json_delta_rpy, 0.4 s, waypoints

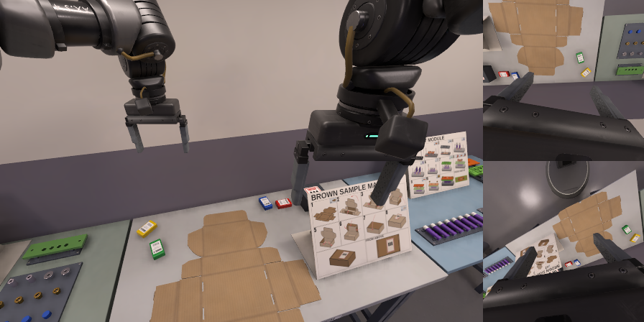R 361 -138 519, 0 0 -100, 0 100 0, 110. L 598 209 468, 0 0 -100, 0 100 0, 110. Base. Head 0 32. Camera 140 2 719, 84 1 -54, 1 -100 0

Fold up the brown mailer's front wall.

{"right": {"position": {"x": -0.4, "y": -0.9, "z": 0.0}, "rotation": {"roll": 0.1, "pitch": -0.1, "yaw": 0.0}}, "left": {"position": {"x": -0.2, "y": -2.1, "z": 0.8}, "rotation": {"roll": 0.1, "pitch": 0.0, "yaw": 0.0}}, "base": {"forward": 7.7, "left": 0.5, "turn_left": 7.3}}
